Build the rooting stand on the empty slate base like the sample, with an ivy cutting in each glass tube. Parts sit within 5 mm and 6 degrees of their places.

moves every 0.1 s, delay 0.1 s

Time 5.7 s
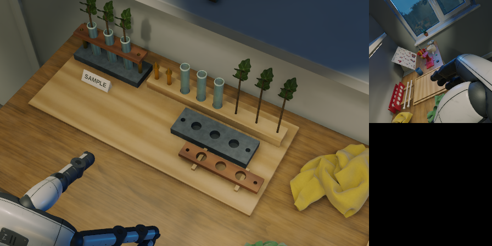C554 R468688349567543561563510423136t521485675i530648677m506649678r482650673l460647646e303674363

hold
R501502500
R501508500e500508500
R500516501e500518500
R500523501e499523500
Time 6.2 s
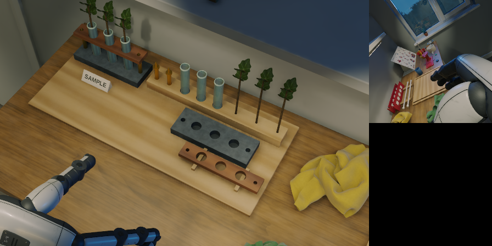C554 R468692349567543561563510423136t521485675i530648677m506649678r482650673l460647646e303677363

R500526501e499522500
R501524500e500520500
R501520500e500520500
R501520500e500521500
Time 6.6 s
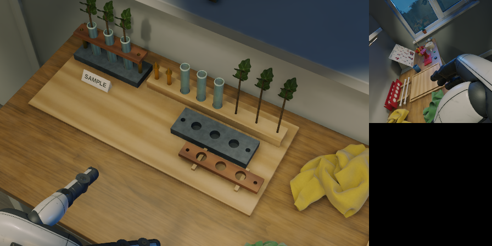C554 R468703349567542561563510423136t521485675i530648677m506649678r482650673l460647646e303686363

R500521500e500521500
R500520500e500520500
R500518500e500519500
R501514500e501518500
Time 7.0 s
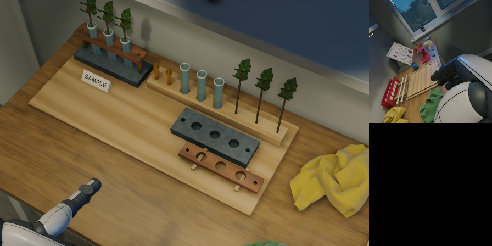C554 R468712349567542561563510423136t521485675i530648677m506649678r482650673l460647646e303695363

R501507500e501513499
hold
hold
hold
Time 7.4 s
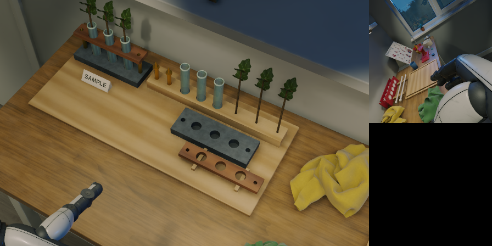C554 R468713349567542560563510423136t521485675i530648677m506649678r482650673l460647646e303699363

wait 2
Ri499500500m500495500
Ri496500500m500466495r500478502l501493503
Ri494500500m501428470r500439488l503462509
Ri493500499m502426443r503412448l509419487
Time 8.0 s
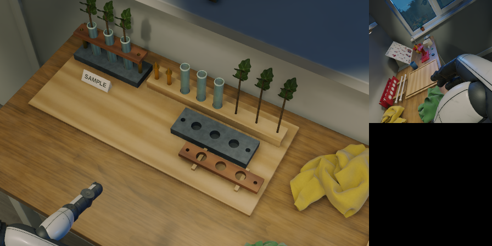C554 R468713349567543561563510423132t521485675i527648677m506627676r482637674l461642648e303699363

Rm503453439r504433425l509417448
Rm502482463r503470442l506450435
Rm501496487r501496475l502489456
Rm500498492l501502482
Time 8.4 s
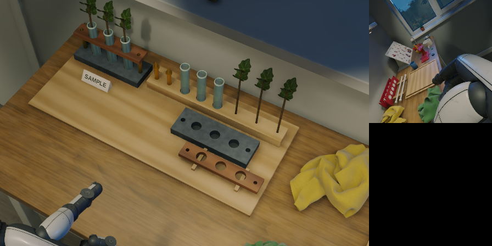C554 R468713349567543560563510423097t521484675i522643678m509562612r486556601l469554592e303699363

Rt500501500i499500500r500501493l501502493
R503501501500498501500t500507501i500495500
R507501501500496502500t500512501i500490500
R510502500500495503500t500516501i500489500
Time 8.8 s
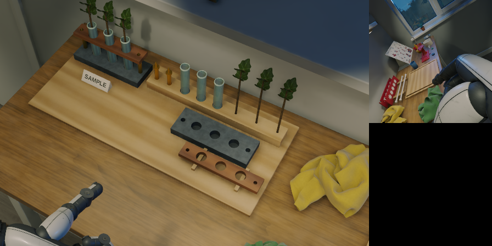C554 R469713349566543562565510424091t522489676i521639679m508562606r486557595l470556585e306696364

R511502500500494503500t500513500i500490499
R515502501500491504500t500513500i500489500
R520503503500488505500t500513500i500488500
R524505506499486505500t500513500i500487500
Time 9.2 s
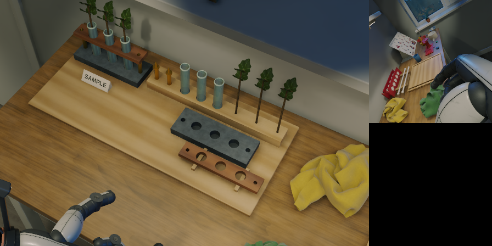C554 R475715350553548570574515434062t522508677i522623678m508562606r486557594l470556585e318687364

R525507510498485505500t500511500i500488500
R524508514496485504500t500510500i500488500
R523509519495485503500t500510500i500488500
R521511527494485501500t500509500i500488500
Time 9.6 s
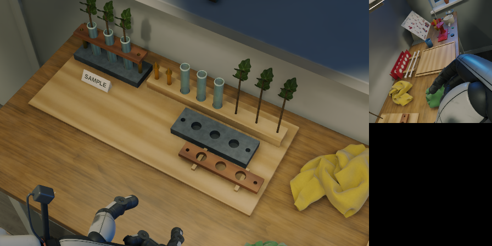C554 R484718356535554577585517450044t522520677i522609678m508562605r486557594l470556585e336677356

R519513533492486500500t500509500i500488500
R516513539491488498500t500510500i500488500
R512514545490489497500t500510500i500488500
R507513547490490496500t499510500i500488500
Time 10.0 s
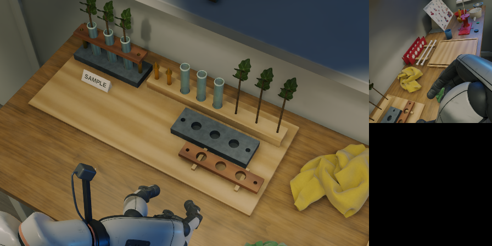C554 R491725371518564575594512467025t522532677i522595678m508562605r486557594l470556585e346674348

R504512548491492495500t500510500i500494500
R501512549492493494500t500511500i500495500
R498512549492494494500t500501499i500495499
R497511549492494494500t501508497i502487496m500500497r500501497l500500498
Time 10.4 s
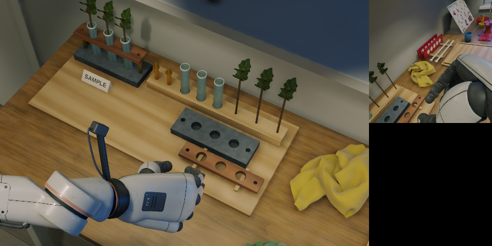C554 R493731391513573567598502479008t522545677i522586679m508562605r486557594l470556585e349673344

R495510550493494495500t500502500i500500499m501500500r500501500l500499500
R494510550493495495500t500505499i500497499m501500500r500500499l500500499
R493509550494496495500t501512497i502490497m500500497r500500497l500501497
R492508550495495496500t502523492i504477491r500500496l501501496
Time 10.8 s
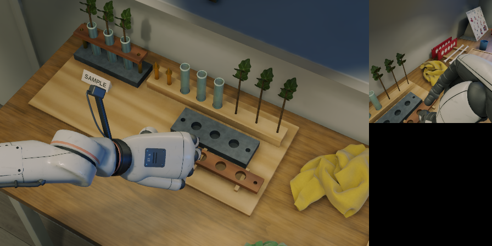C554 R491736412513580559599493487001t522549675i523580677m509562605r486557593l470555584e353672341

R492507550495495497500t502519494i503482493m500500495r500500496l501501496
R492507548496496497500t499493503i498513504m500500504r500500504l500499503
R490507549497496498500t499491503i498514504m500500503r500500503
R490506549497495499500r500500503
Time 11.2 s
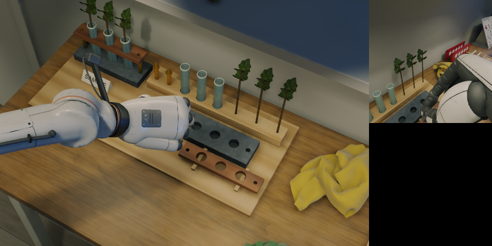C554 R487741436513584552599488495000t522552675i523580677m509562604r486557592l469555583e362672344

R490507548497495500500m500500502r500500501
R490507547498495500500t500499500r500500501
R490506548498495501500m500500501
R490506547498495503500
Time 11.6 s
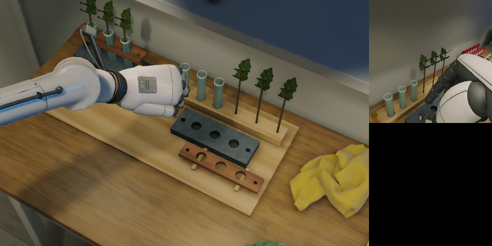C554 R483744454509587549599488502005t521548676i522585678m509562606r486557593l469555584e371672351

R491507547499495504500
R491508544500496504500
R492509542500495505500
R493509534500496505500
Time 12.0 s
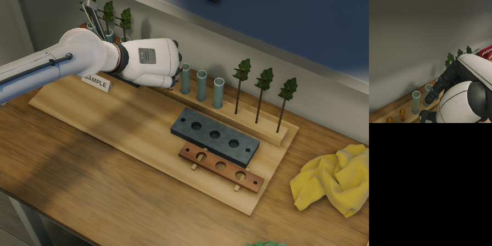C554 R479748475501588547599494509005t522548676i522585678m509562605r486557593l469555584e380675363

R495510526501497504500
R496509517501497502500
R498507508501498501500
R499503503t500501501
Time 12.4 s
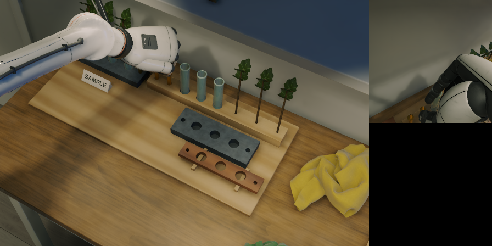C554 R477753485494589546599500514005t522548676i522585678m509562605r486557593l469555584e384677369

hold
hold
hold
hold
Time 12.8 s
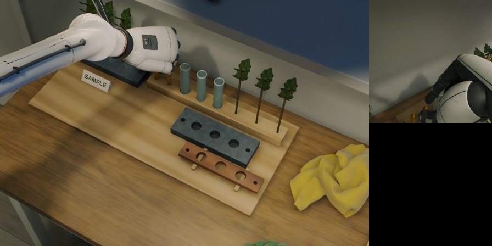C554 R477753486493588547599500514004t522549677i522585678m509562605r486557593l469555584e384677369

hold
hold
R499498498
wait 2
R500499499
hold
R500500500
R499504501
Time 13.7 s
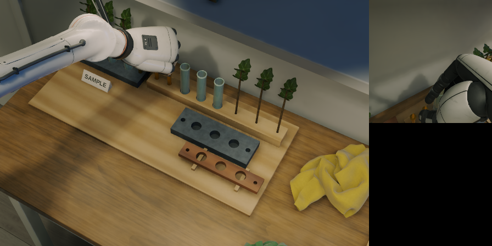C554 R477753486493588547599500514004t522549677i522585678m509562605r486557593l469555584e384677369

R499510504
R500518507500501501500
R501520508
R500515506500500500500
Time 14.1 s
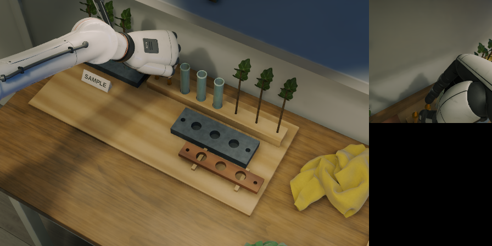C554 R477760489493588546599501514004t522549677i522585678m509562605r486557593l469555584e386678372

R499508503
R499502500
hold
hold
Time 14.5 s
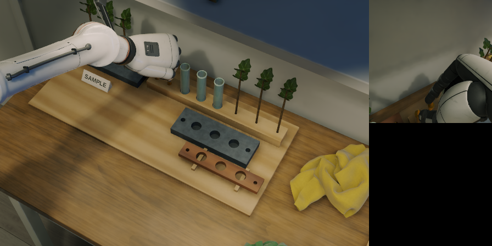C554 R477763490493588546599501514004t522549677i522585678m509562605r486557593l469555584e387679373

R499502501
R499506503
R499512506
R498514507
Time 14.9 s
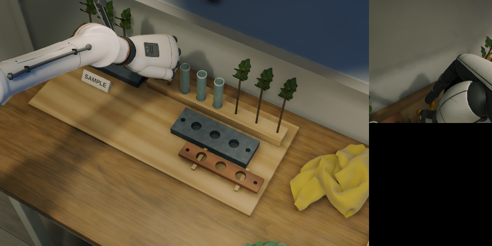C554 R477766491493588546599501514004t522549677i522585678m509562605r486557593l469555584e388680375

R498514507
R499512506
R499509504
R499505503500500499500t500504500i500498500
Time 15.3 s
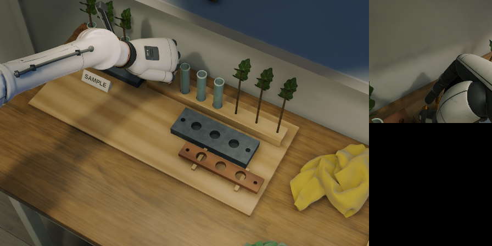C554 R476772495493588546599501514004t522549677i522585678m509562605r486557593l469555584e389681378

R499503501t500506499i500496500
R499501500
Rt499505500i500496500
Rt500503500i501496500
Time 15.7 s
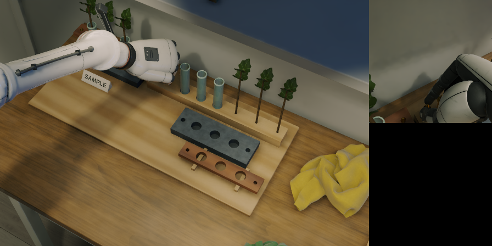C554 R476773495494588546599500514000t521554676i522582678m509562605r486557593l469555584e390682379

Rt500499500i500499500
Rt501503498i501495498m500500499r500500499l501500499
Rt501508497i501491497m500499495r500500496l501501497
R499494499t501512496i502488496l501501496
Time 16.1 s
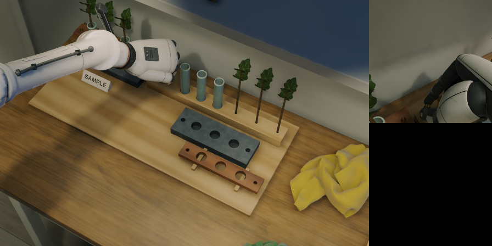C554 R476773495494588546599500514000t521554676i523580678m509562604r486557592l470556583e390682379

R499488499m500500495r500500496l501501496
R499481499m500500495r500500496l501501496
R500476499r500500496
R501470498m500500496r500501496l500501497
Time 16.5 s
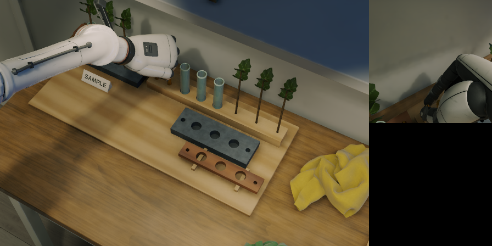C554 R476766495494588546599500514000t521555676i523579678m509562597r486557587l470557578e388681377

R502464495m500500496r500501496l500501497
R506462489500501500500
R511462483500502500500m500500496r499501496l500501497
R518469475500505501500t502511496m500500496l500501497
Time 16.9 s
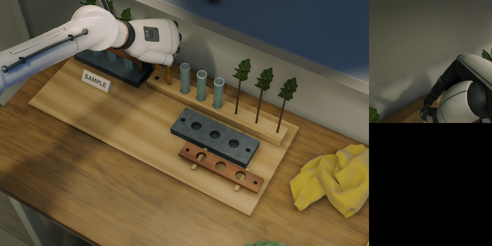C554 R479750491495588546599500512000t521555676i523579678m509562593r486558583l470558575e386678373

R524477469500508501500
R529486464500510500500t502511497m500501497r500502498
R531493462500512500500
R532500462499514500500
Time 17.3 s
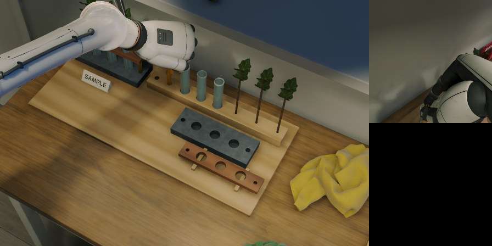C554 R492743476500588547600501497000t522555676i523579678m509563589r486560580l469559573e386677368

R532505463499516500500
R533509464499517499500
R532512466499517499500
R533514466500516500500
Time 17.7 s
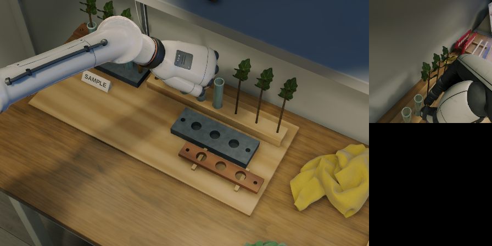C554 R509748458513588545596501471000t522555676i523579678m509563589r486560580l469559572e389678367

R533516467500516500500
R533517469499515499500
R533518471499513499500
R531520473499510499500
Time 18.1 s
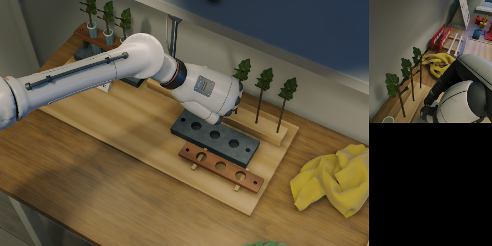C554 R524756445521589541588502452000t522555676i523579678m509563589r486560580l469559572e396681369

R529520475499508499500
R524518480
R517516485500502499500
R510513491
